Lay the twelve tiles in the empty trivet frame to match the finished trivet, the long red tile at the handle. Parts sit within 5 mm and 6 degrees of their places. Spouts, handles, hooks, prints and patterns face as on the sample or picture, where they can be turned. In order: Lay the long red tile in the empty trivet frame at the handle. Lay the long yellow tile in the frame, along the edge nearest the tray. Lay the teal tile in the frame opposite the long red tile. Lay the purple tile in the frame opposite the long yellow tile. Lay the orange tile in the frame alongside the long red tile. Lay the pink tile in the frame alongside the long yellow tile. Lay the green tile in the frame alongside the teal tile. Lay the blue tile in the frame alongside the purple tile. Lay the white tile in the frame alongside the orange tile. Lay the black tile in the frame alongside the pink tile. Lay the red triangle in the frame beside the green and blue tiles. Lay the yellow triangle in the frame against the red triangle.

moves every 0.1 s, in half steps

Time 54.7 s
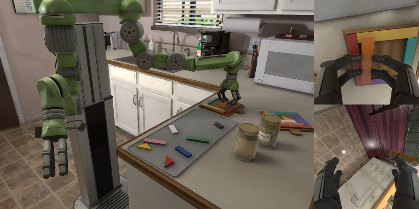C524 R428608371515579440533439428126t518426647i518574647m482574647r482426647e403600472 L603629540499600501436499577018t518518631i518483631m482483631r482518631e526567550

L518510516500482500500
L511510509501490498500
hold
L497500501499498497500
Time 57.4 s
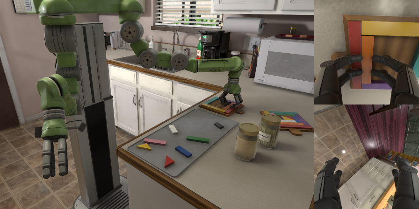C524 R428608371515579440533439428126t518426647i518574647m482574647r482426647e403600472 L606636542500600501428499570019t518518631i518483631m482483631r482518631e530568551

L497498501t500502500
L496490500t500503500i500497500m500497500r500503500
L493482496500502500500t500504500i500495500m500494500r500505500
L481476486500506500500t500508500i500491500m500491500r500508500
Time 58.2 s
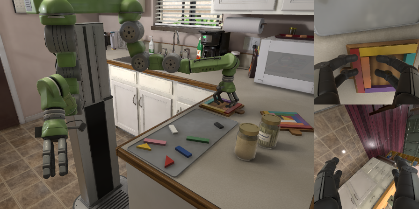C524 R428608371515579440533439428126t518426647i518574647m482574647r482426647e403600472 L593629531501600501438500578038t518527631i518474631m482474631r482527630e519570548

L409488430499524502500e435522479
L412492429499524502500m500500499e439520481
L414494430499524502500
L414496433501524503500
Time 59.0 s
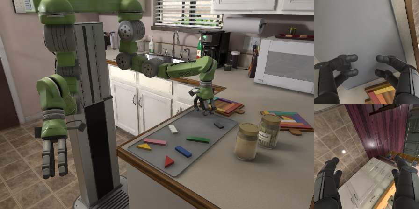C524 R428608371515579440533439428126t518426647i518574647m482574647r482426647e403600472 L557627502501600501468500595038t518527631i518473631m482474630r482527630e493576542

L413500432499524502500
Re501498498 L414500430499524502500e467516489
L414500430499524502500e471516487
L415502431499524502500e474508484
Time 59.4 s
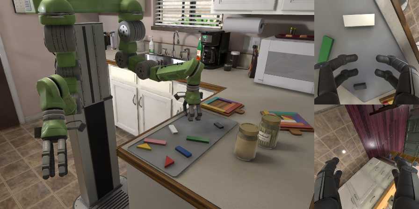C524 R428608371515579440533439428126t518426647i518574647m482574647r482426647e403600472 L539627487501600500485500599038t518527631i518473631m482474630r482527630e485578540

L413502432499524502500e477500484
L413502432499522502500e478500482
L414504433499522502500e482498480
L414504433499524502500e485498474
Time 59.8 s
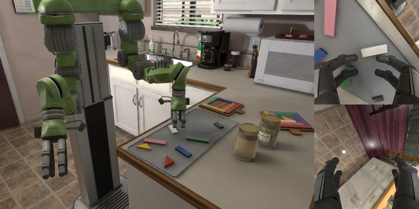C524 R428608371515579440533439428126t518426647i518574647m482574647r482426647e403600472 L521628472501600501501499600038t518527631i518473631m482474630r482527630e480578537

L414504433499524502500e485500472
L414506433499524502500
L418508435499522502500
L430508442499520502500
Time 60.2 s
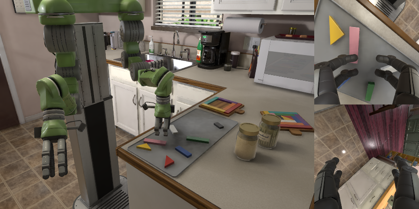C524 R428608371515579440533439428126t518426647i518574647m482574647r482426647e403600472 L504629458500600501518499598038t518527631i518473631m482474630r482527630e477578530

L445508456499516502500
L463508472497510501500
L476508485497506501500
hold
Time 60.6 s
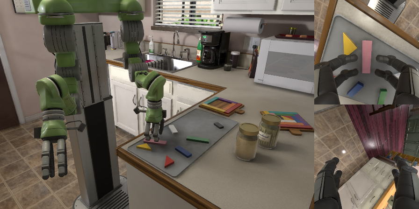C524 R428608371515579440533439428126t518426647i518574647m482574647r482426647e403600472 L497631452500600500525500597038t518527631i518473631m482474630r482527630e475578526

L497500501
hold
hold
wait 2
L501498506
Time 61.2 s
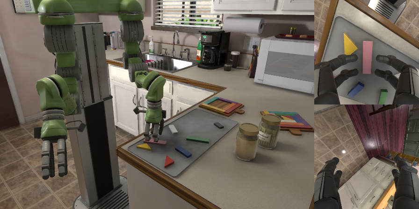C524 R428608371515579440533439428126t518426647i518574647m482574647r482426647e403600472 L497631452500600500525500597038t518527631i518473631m482474630r482527630e475578526

L503498507
hold
hold
hold
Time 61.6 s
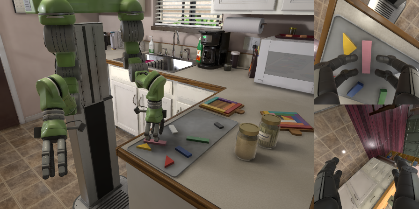C524 R428608371515579440533439428126t518426647i518574647m482574647r482426647e403600472 L497631453500600500525500597038t518527631i518473631m482474630r482527630e475578526

L499516502t500495499i500506499m500505500r500495500
L499530502
L499532502t500496500m500505500r500495500
L501522503t500498500i500505500m500505500r500495500
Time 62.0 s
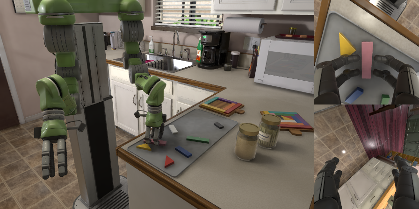C524 R428608371515579440533439428126t518426647i518574647m482574647r482426647e403600472 L497637452500600500525500597027t518522630i518479630m482479630r482522630e475580526

Lt500498500i500505500m500505500r500495500
Lt500498500i500505500m500505500r500495500
Lt500497500i500505500m500505500r500495500
L499500502t500496500i500505500m500505500r500495500
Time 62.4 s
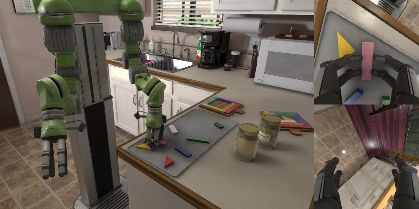C524 R428608371515579440533439428126t518426647i518574647m482574647r482426647e403600472 L497637452500600500525500597019t518519630i518484631m482483631r482518631e475581526

Lt500496500i500499500m500499500r500500499
Lt500500499i500502499m500501499r500498499
Lt500498498i500506497m500506497r500494497
Lt500496497i500511495m500510495r500491496
L500498504t500494497i500512494m500512494r500488494
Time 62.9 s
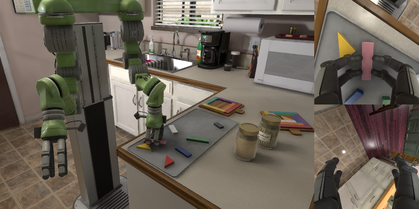C524 R428608371515579440533439428126t518426647i518574647m482574647r482426647e403600472 L497638452500600500525500597019t518519630i518484631m482484631r482518631e475581526

L500492504
L501482506
L510470514500502500500
L524464526500504500500
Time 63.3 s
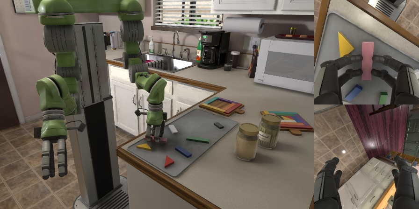C524 R428608371515579440533439428126t518426647i518574647m482574647r482426647e403600472 L498633454500600500526500597019t518519630i518484631m482484631r482518631e475580527

L547466550500508500500
L565474570500510500500
L574480578500512500500
L575484580500512500500
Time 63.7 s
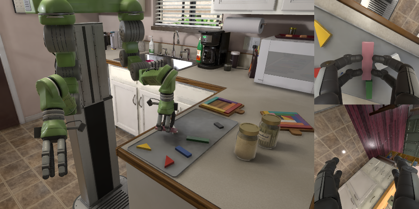C524 R428608371515579440533439428126t518426647i518574647m482574647r482426647e403600472 L512628468500600499533501594019t518519630i518484631m482484631r482518631e477579535

L577488581500512500500
L576492582503512499500
L574494581503514499500
L575494580501514498500
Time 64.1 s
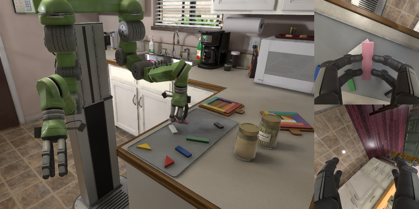C524 R428608371515579440533439428126t518426647i518574647m482574647r482426647e403600472 L528627484499600500542501591019t518519630i518484631m482484631r482518631e479580541

L575496580501512498500
Re500498500 L574498581501512498500e520514513
L574498581501512498500
L576498582501512498500
